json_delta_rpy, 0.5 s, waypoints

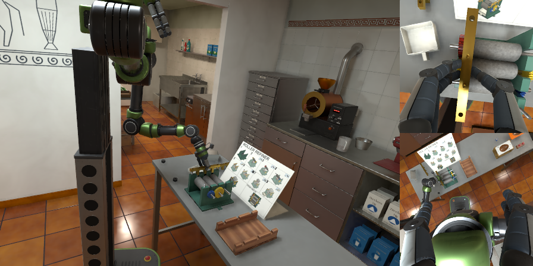R 181 -247 1694, 43 0 -90, -2 -100 -1, 126, tips 0 -75 146, 12 74 147, -12 74 147. L 462 89 999, 31 18 -93, 37 -93 -5, 11, tips 0 14 144, 12 -15 147, -12 -15 146. Base. Camera 163 -1134 1666, 18 92 -34, 98 -16 10

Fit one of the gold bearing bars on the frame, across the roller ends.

{"right": {"position": {"x": -0.8, "y": 0.7, "z": -0.3}, "rotation": {"roll": 0.0, "pitch": -0.1, "yaw": 0.0}}, "left": {"position": {"x": 0.0, "y": 0.0, "z": -14.0}, "rotation": {"roll": -0.2, "pitch": -0.2, "yaw": -0.2}, "grip": 0.00, "thumb": {"thumb_x": 0.0, "thumb_y": -28.7, "thumb_z": -16.6}, "index": {"index_x": 0.0, "index_y": 27.8, "index_z": -14.0}, "middle": {"middle_x": 0.0, "middle_y": 26.9, "middle_z": -14.0}}, "base": {"forward": -0.1, "left": 0.2, "turn_left": 0.0}}
